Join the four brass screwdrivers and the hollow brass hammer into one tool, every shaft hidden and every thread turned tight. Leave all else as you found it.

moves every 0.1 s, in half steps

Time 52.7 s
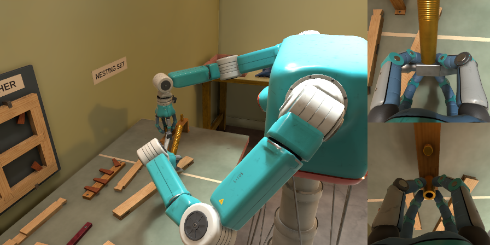C526 R478643528500600500535499406016t500486624i515500624m500515624r485500624e547584549 L484646463516571569586456526027t500521622i522500621m500480621r479500621e511615363

Rt500512494i483500491m500483491r517500491 Lt502473483i460507465m511530480r531510478
Rt500518489i474500484m500474484r525500484 Lt502473483i460507465m511530480r531510478
R502494499t500521487i471500480m500471481r529500481 Lt502473483i460507465m511530480r531510478
R502490499r528500481 Lt502473483i460507465m511530480r531510478
R502480499t500520487m500472480 Lt502473483i460507465m511530480r531510478
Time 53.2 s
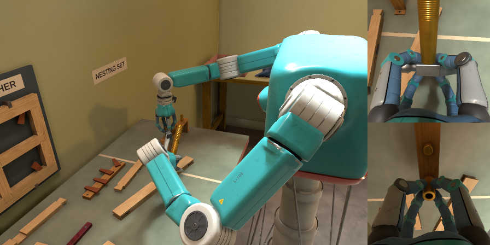C526 R478642528500600500535499406011t500488622i513500622m500513622r488500622e547584549 L484646463516571569586456526027t500521622i522500621m500480621r479500621e511615363

R502464499 Lt502473483i460507465m511530480r531510478
R502450499 Lt502473483i460507465m511530480r531510478
R502436499500498500500 Lt502473483i460507465m511530480r531510478
R504430498498494501500 Lt502473483i460507465m511530480r531510478
R512430492491482504500 Lt502473483i460507465m511530480r531510478
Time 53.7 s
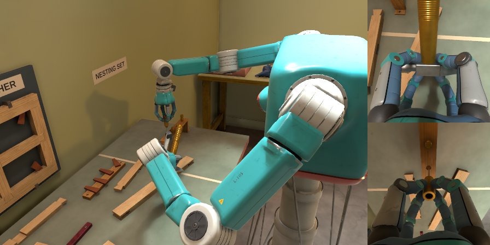C526 R478627527500600498539499408011t500488622i513500622m500513622r488500622e547578552 L484646463516571569586456526027t500521622i522500621m500480621r479500621e511615363

R523432487483466510500 Lt502473483i460507465m511530480r531510478
R534438479476448516500 Lt502473483i460507465m511530479r531510478
R541442474471436523500 Lt502473483i460507465m511530479r531510478
R544442472469430528500 Lt502473483i460507465m511530479r531510478
R545444474473432531500 Lt502473483i460507465m511530479r531510478
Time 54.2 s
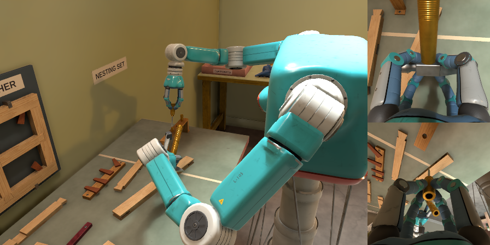C526 R487611521488595471582493443011t500488622i513500622m500513622r488500622e557578565 L484646463516571569586456526028t500521622i522500621m500480621r479500621e511615363

R544444472473434537500 Lt502473483i460507465m511530479r531510478
R543444470476434542500 Lt502473483i460507465m511530479r531510478
R544444472478436546500 Lt502473483i460507465m511530479r531510478
R543446470479442548500 Lt502473483i460507465m511530479r531510478
R537456471482450546500 Lt502473483i460507465m511530479r531510478
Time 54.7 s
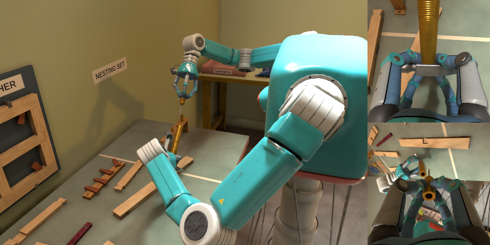C526 R499597512477578442596526496011t500488622i513500622m500513622r488500622e569584574 L484646463516571569586456526028t500521622i522500621m500479621r479500621e511615363

R529470473486460540500e531524510 Lt502473483i460507465m511530479r531510478
R517496474491474527500e519522502 Lt502473483i460507465m511530479r531510478
R504516476495488513500 Lt502473483i460507465m511530479r531510478
R499520480 Lt502473483i460507465m511530479r531510478
R498514487 Lt502473483i460507465m511530479r531510478
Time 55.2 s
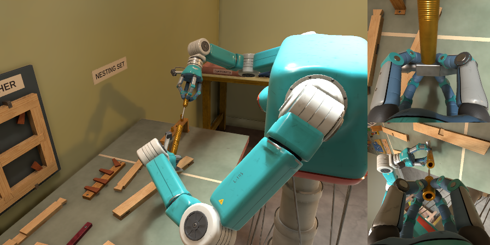C526 R501598507474570434590543510011t500488622i513500622m500513622r488500622e574589574 L484646463516571569586456526028t500521622i522500621m500479621r479500621e511615363

Lt502473483i460507465m511530479r531510478
Lt502473483i460507465m511530479r531510478
Lt502473483i460507465m511530479r531510478
Lt502473483i460507465m511530479r531510478
R501498497 Lt502473483i460507465m511530479r531510478
R500502496 Lt502473483i460507465m511530479r531510478
R499508494 Lt502473483i460507465m511530479r531510478
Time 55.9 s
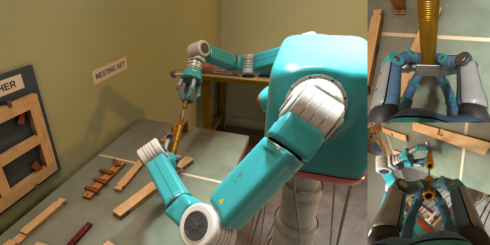C526 R500599506474570434590542510011t500488622i513500622m500513622r488500622e573590574 L484646463516571569586456526028t500521622i522500621m500479621r479500621e511615363

R499512489499500503500 Lt502473483i460507465m511530479r531510478
R498514486 Lt502473483i460507465m511530479r531510478
R499516483 Lt502473483i460507465m511530479r531510478
R499518479 Lt502473483i460507465m511530479r531510478
R494524474 Lt502473483i460507465m511530479r531510478
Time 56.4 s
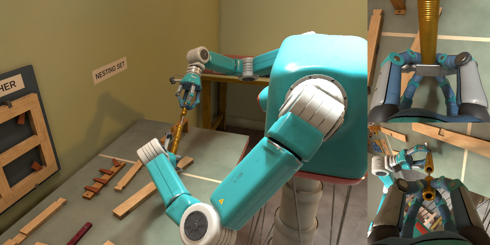C526 R499605501473570434590543510011t500488622i513500622m500513622r488500622e573593571 L484646463516571569586456526028t500521622i522500621m500479621r479500621e511615363

R492526473 Lt502473483i460507465m511530479r531510478
R492526473 Lt502473483i460507465m511530479r531510478
R493520477 Lt502473483i460507465m511530479r531510478
R498512486 Lt502473483i460507465m511530479r531510478
R499504494 Lt502473483i460507465m511530479r531510478
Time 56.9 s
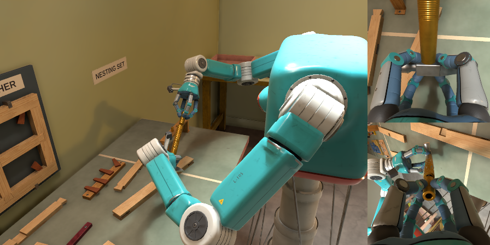C526 R497611496473570434590543510011t500488622i513500622m500513622r488500622e570597567 L484646463516571568586456526028t500521622i522500621m500479621r479500621e511615363

Ri472499480r527499480 Lt502473483i460507465m511530479r531510478
Ri472499480r527499480 Lt502473483i460507465m511530479r531510478
Ri472499480r527499480 Lt501473483i460507465m511530479r531510478
Ri472499480r527499480 Lt501473483i460507465m511530479r531510478
R504496498499502498500i472499480r527499480 Lt501473483i460507465m511530479r531510478
R503496496498508492500i472499480r527499480 Lt501473483i460507465m511530479r531510478
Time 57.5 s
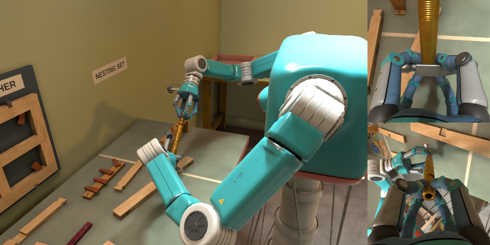C526 R497611495473570434590542508011t500488622i513500622m500513622r488500622e570597567 L484646463516571569586456526027t500521622i522500621m500480621r479500621e511615363

R501498497494518483500i472499480r527499480 Lt501473483i460507465m511530479r531510478
R501498497486536467500i472499480r527499480 Lt501473483i460507465m511530479r531510478
R501500497480550454500i472499480r527499480 Lt501473483i460507465m511530479r531510478
R503498496479558446500i472498480r527498480 Lt501473483i460507465m511530479r531510478
R504498498476562441500i472498480r527498481 Lt501473483i460507465m511530479r531510478
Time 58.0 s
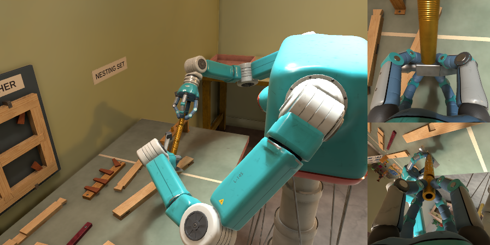C526 R497611495473570434594503465011t500488622i513500622m500513622r488500622e570598566 L484646463516571569586456526027t500521622i522500621m500480621r479500621e511615363

R501498497475564439500i472498480r527498481 Lt501473483i460507465m511530479r531510478
R501498497475564439500i472498480r527498480 Lt501473483i460507465m511530479r531510478
R502498499476564441500i472498480r527498480 Lt501473483i460507465m511530479r531510478
R502498499477566438500i472498480r527498480 Lt501473483i460507465m511530479r531510478
R503498496477566438500i472498480r527498480 Lt501473483i460507465m511530479r531510478
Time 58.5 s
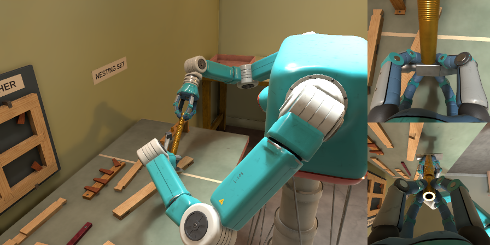C526 R496612495473570434543447427011t500488622i513500622m500513622r488500622e570599565 L484646463516571569586456526027t500521622i522500621m500480621r479500621e511615363

R503498496476564441500i472498480r527498480 Lt501473483i460507465m511530479r531510478
R501498497476564441500i472498480r527498481 Lt501473483i460507465m511530479r531510478
R501498497475564439500i472498481m501472481r527498481 Lt501473483i460507465m511530479r531510478
R501498497475564439500i472498481m501472481r527498481 Lt501473483i460507465m511530479r531510478
R501500497476564441500t500521486i472498480r527498480 Lt501473483i460507465m511530479r531510478
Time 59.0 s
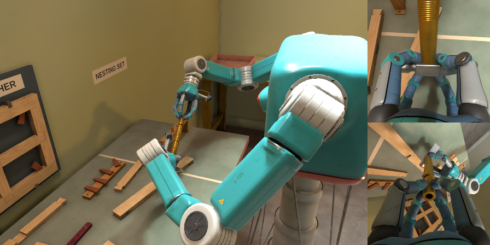C526 R496612495474570434462429440011t500488622i513500622m500513622r488500622e570601563 L484646463516571569586456526027t500521622i522500621m500479621r479500621e511615363

R501498497476566441500i472498480m501472480r527498481 Lt501473483i460507465m511530479r531510478
R504498498476564441500i472498480m501472480r527498481 Lt501473483i460507465m511530478r531510478
R504498498475564439500i472498480m501472480r527498481 Lt501473483i460507465m511530478r531510478
R501498497475564439500i472498480m501472480r527498480 Lt501473482i460507465m511530478r531510478
R501498497475566439500i472498480m501472480r527498481 Lt501473483i460507465m511530478r531510478
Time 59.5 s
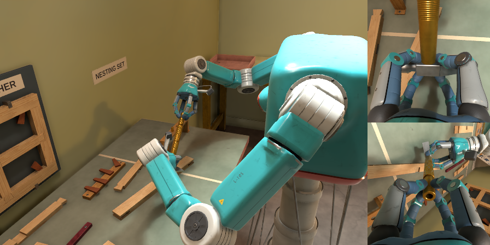C526 R496612495474570434408462496011t500488622i513500622m500513622r488500622e570604562 L484646463516571569586456526027t500521622i522500621m500479621r479500621e511615363

R501498497476566441500i472498480m501472480r527498481 Lt501473483i460507465m511530478r531510478
R501498497476564441500i472498480m501472480r527498481 Lt501473483i460507465m511530478r531510478
R502498499475564439500i472498480m501472480r527498481 Lt501473483i460507465m511530478r531510478
R502498499475564439500i472498480m501472480r527498481 Lt501473483i460507465m511530478r531510478
R501498497477566438500i472498480m501472480r527498481 Lt501473483i460507465m511530478r531510478
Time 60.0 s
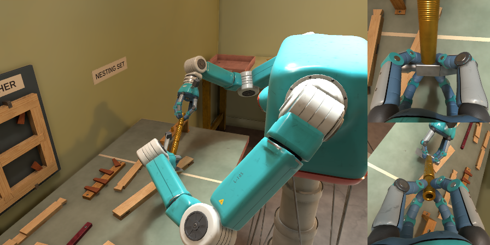C526 R496612495474570434419521555011t500488622i513500622m500513622r488500622e570606559 L484646463516571569586455526027t500521622i522500621m500479621r479500621e511615363

R501498497477566438500i472498480m501472480r527498481 Lt501473483i460507465m511530478r531510478
R503500496476564441500i472498480m501472480r527498481 Lt501473483i460507465m511530478r531510478
R503498496476564441500i472498480m501472480r527498481 Lt501473483i460507465m511530478r531510478
R501498497476564441500i472498480m501472480r527498481 Lt501473483i460507465m511530478r531510478
R502498499476564441500i472498480m501472480r527498481 Lt501473483i460507465m511530478r531510478
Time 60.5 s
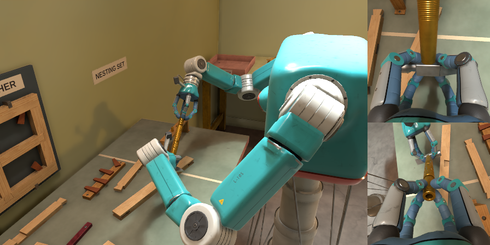C526 R496612495473570434479563575011t500488622i513500622m500513622r488500622e570609556 L484646463516571569586455526027t500521622i522500621m500479621r479500621e511615363

R501498497475566439500i472498480m501472480r527498481 Lt501473483i460507465m511530478r531510478
R501498497475566439500i472498480m501472480r527498481 Lt501473483i460507465m511530478r531510478
R501500497480556448500i472498480m501472480r527498481 Lt501473483i460507465m511530478r531510478
R503498496488532470500i472498480m501472480r527498481 Lt501473483i460507465m511530478r531510478
Ri472498480m501472480r527498481 Lt501473483i460507465m511530478r531510478
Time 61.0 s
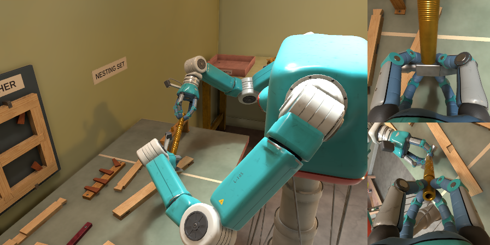C526 R496612495473570434547570554011t500488622i513500622m500513622r488500622e570612552 L484646463516571569586455526027t500521622i522500621m500479621r479500621e511615363

Ri472498480m501472480r527498481 Lt501473483i460507465m511530478r531510478
Ri472498480m501472480r527498481 Lt501473483i460507465m511530478r531510478
Rt500514492i480498489m501480489r519498489 Lt501473483i460507465m511530478r531510478
R501500497502496504500t500503498i495500498m500495498r505500498 Lt501473483i460507465m511530478r531510478
R501500497504488509500t500499500i501500500m500501500r499500500 Lt501473483i460507465m511530478r531510478
R502498499510476522500t500498500i502500500m500502500r498500500 Lt501473482i460507465m511530478r531510478
R502498499515462537500t500497500i503500500m500503500r497500500 Lt501473483i460507465m511530478r531510478
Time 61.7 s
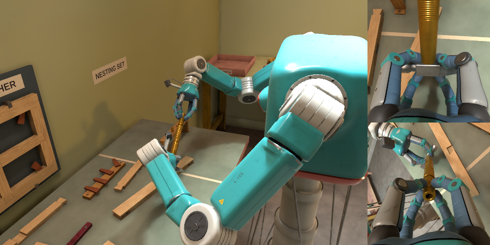C526 R496612495474570434537571560016t500486622i515500623m500515623r486500623e569611553 L484646463516571569586456526028t500521622i522500621m500479621r479500621e511615363

R504498498520444552500t500495500i505500500m500505500r495500500 Lt501473483i460507465m511530478r531510478
R502496499524432564500t500493500i507500500m500506500r493500500 Lt501473483i460507465m511530478r531510478
R503496501526428568500i505500500m500506500 Lt501473483i460507465m511530478r531510478
R503496501528428569500m500503500 Lt501473483i460507466m511530479r531510479
R503496501528428569500t500499500 Lt501472482i460507465m511530479r531510478
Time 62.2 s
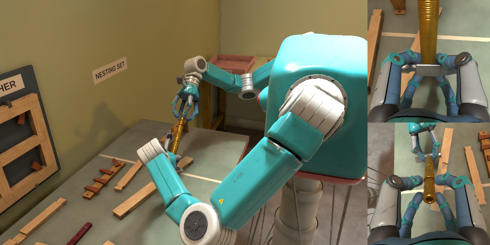C526 R496612495473570434456552573030t500479622i521500623m500522623r479500623e570608557 L484646463516571568586456526028t500521622i522500621m500479621r479500621e510615363

R503496501526428568500t500499500 Lt501472482i460507465m511530479r531510478
R503496501526428568500t500499500 Lt501473483i460507466m511530479r531510479
R503496501528428569500t500499500 Lt501473483i460507465m511530479r531510478
R503496501528428569500t500500501 Lt501473482i460507465m511530479r531510478
R503498501527428567500 Lt501472482i460507465m511530479r531510478
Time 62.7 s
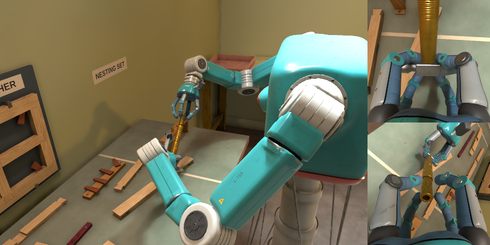C526 R497612495473570434404489527031t500478623i522500623m500522623r478500623e570604561 L484646463516571568586456526028t500521622i522500621m500479621r479500621e510615363

R503498501526426568500 Lt501472482i460507465m511530479r531510478
R502496499526426569500 Lt501473483i460507466m511530479r531510479
R502496499526428569500 Lt501473483i460507465m511530479r531510478
R504496498528428569500 Lt501473482i460507465m511530479r531510478
R504498498528428569500 Lt501472482i460507465m511530479r531510478
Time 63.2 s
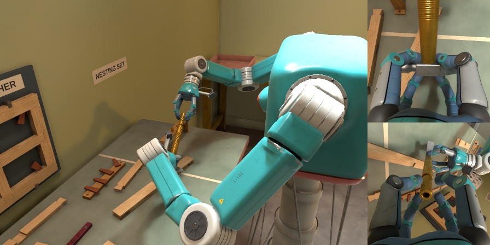C526 R497611495473570434437436457031t500478623i522500623m500522623r478500623e570602563 L484646463516571568586456526028t500521622i522500621m500479621r479500621e510615363

R502498499528428569500 Lt501472482i460507465m511530479r531510478
R502498499527428567500 Lt501473483i460507466m511530479r531510479
R503496501526426568500 Lt502473483i460507465m511530479r531510478
R502496499526426569500 Lt502473482i460507465m511530479r531510478
R502496499526428569500 Lt501472482i460507465m511530479r531510478
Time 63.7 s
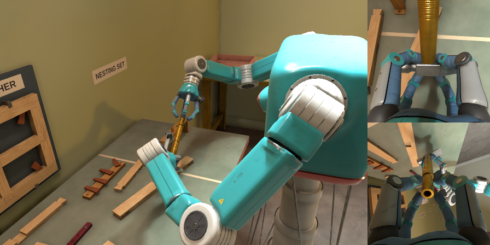C526 R497612495474570434525438425031t500478623i522500623m500522623r478500623e570599565 L484646463516571568586456526028t500521622i522500621m500479621r479500621e510615363

R502496499528428569500 Lt501472482i460507465m511530479r531510478
R503498501528428569500 Lt502473482i460507465m511530479r531510478
R502498499526428569500 Lt502473483i460507465m511530479r531510478
R504496498526428569500 Lt502473482i460507465m511530479r531510478
R504496498528428569500 Lt502472482i460507465m511530479r531510478
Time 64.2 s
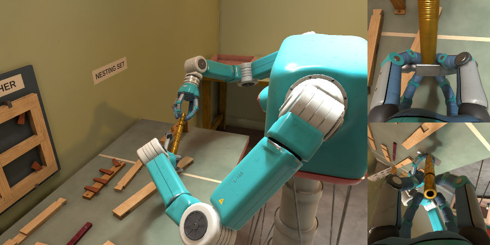C526 R497612495473570434591496458031t500478623i522500623m500522623r478500623e570598567 L484646463516571568586456526028t500521622i522500621m500479621r479500621e510615363

R502498499528428569500 Lt502472482i460507465m511530479r531510478
R502496499527428567500 Lt502473482i460507465m511530479r531510478
R502496499524436559500 Lt502473483i460507465m511530479r531510478
R502498499513462536500 Lt502473482i460507465m511530479r531510478
Lt502472482i460507465m511530479r531510478
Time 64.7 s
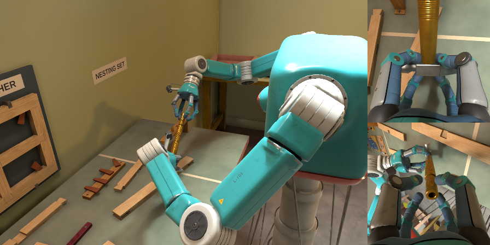C526 R497611495473570434587547515031t500478623i522500623m500522623r478500623e570596568 L484646463516571568586456526028t500521622i522500621m500479621r479500621e510615363

Lt502472482i460507465m511530479r531510478
Lt502473482i460507465m511530479r531510478
R503496501t500506500i495500501m500495501r505500501 Lt502473483i460507465m511530479r531510478
R503498505500504496500t500508500i493500500m500492500r507500500 Lt502473482i460507465m511530479r531510478
R503500505498508492500t500508497i490500496m500489496r510500496 Lt502472482i460507465m511530479r531510478
R504498503495512489500t500504500i495500500m500496500r504500500 Lt502472482i460507465m511530479r531510478
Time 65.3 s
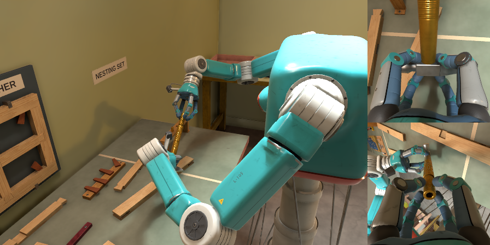C526 R497612496473570434587546514017t500485623i516500623m500516623r484500622e570596568 L484646463516571568586456526028t500521622i522500621m500479621r479500621e510615363

R503498501491522480500t500503501i496500501m500496501r503500501 Lt502473482i460507465m511530479r531510478
R502498499484546457500t500505498i493500497m500492497r507500497 Lt502473482i460507465m511530479r531510478
R501498497477564438500t500513492i481500488m500480487r519500488 Lt502473482i460507465m511530479r531510478
R501498497473572433500t500519486i474500480m500472479r527500480 Lt502472482i460507465m511530479r531510478
R502496499473574433500 Lt502473482i460507465m511530479r531510478
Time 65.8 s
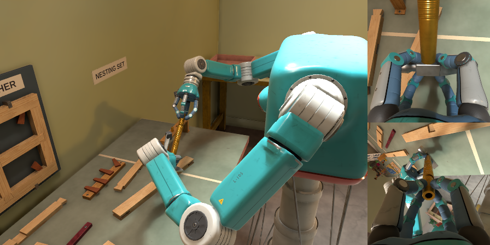C526 R496612496474570434594504467012t500488622i512500622m500513622r487500621e571597567 L484646463516571568586456526028t500521622i522500621m500479621r479500621e510615363

R502496499474574431500 Lt502473482i460507465m511530479r531510478
R502496499474572431500e500512491 Lt502473482i460507465m511530479r531510478
R502496499474574431500 Lt502473482i460507465m511530479r531510478
R502496499472574431500 Lt502473482i460507465m511530479r531510478
R502496499472574431500 Lt502473482i460507465m511530479r531510478
